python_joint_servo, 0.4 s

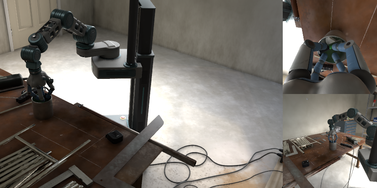R joints -20 -37 48 70 -4 71 55, 449 434 114, -11 -13 -99, 99 9 -12, 29, tips 0 -25 157, 22 0 156, 0 23 156, -25 0 156. Torso joints 537. Camera 235 1926 1002, -18 -84 -50, -98 17 7
arm.servo_j([-0.342, -0.653, 0.839, 1.230, -0.069, 1.240, 0.964])
arm.gripper.move(0.029)
arm.move_thumb(0.000, -0.025, 0.157)
arm.move_index(0.022, 0.000, 0.156)
arm.move_middle(0.000, 0.023, 0.156)
arm.move_ring(-0.025, 0.000, 0.156)
torso.move(0.537)

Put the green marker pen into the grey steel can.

arm.servo_j([-0.345, -0.651, 0.829, 1.229, -0.070, 1.252, 0.966])
arm.gripper.move(0.049)
arm.move_thumb(0.000, -0.034, 0.157)
arm.move_index(0.033, 0.000, 0.157)
arm.move_middle(0.000, 0.033, 0.158)
arm.move_ring(-0.033, 0.000, 0.157)
